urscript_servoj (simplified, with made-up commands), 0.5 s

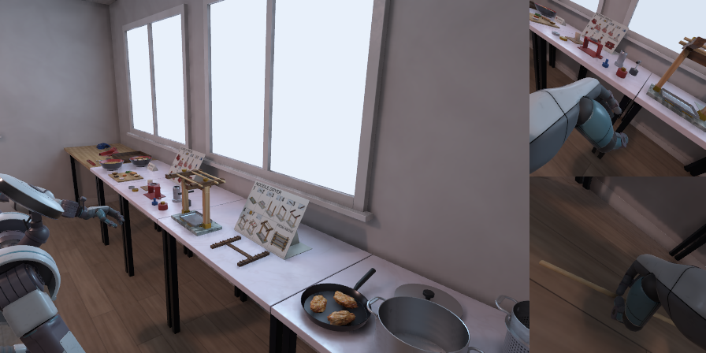R joints 62 29 -59 67 -3 -31 63, 706 -196 59, 1 -1 -100, 100 6 1, 0, tips 24 46 133, 27 69 136, 9 56 78. L joints 92 116 -61 141 30 -26 142, 616 431 832, 58 -58 -58, -70 -71 1, 47, tips 21 -24 153, 30 -91 155, 6 -91 154. Torso joints 150. Base. Camera 136 -1413 1577, 62 74 -26, 77 -63 3
right: servoj([1.0775, 0.5068, -1.0370, 1.1629, -0.0580, -0.5379, 1.1037])
right: rq_move(255)
right: set_thumb([0.024, 0.046, 0.133])
right: set_index([0.027, 0.069, 0.136])
right: set_middle([0.009, 0.056, 0.078])
left: servoj([1.6037, 2.0175, -1.0563, 2.4552, 0.5213, -0.4592, 2.4811])
left: rq_move(155)
left: set_thumb([0.021, -0.024, 0.153])
left: set_index([0.030, -0.091, 0.155])
left: set_middle([0.006, -0.091, 0.154])
set_torso([0.150])
set_base([0.000, 0.000, 0.0000])

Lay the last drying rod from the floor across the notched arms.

right: servoj([1.0307, 0.6023, -0.9818, 1.4460, -0.1325, -0.6755, 1.1569])
right: set_thumb([0.025, 0.050, 0.131])
right: set_index([0.028, 0.064, 0.133])
right: set_middle([0.009, 0.056, 0.079])
left: servoj([1.6040, 2.0169, -1.0572, 2.4550, 0.5204, -0.4597, 2.4813])
left: rq_move(156)
set_base([0.000, 0.000, -0.0001])
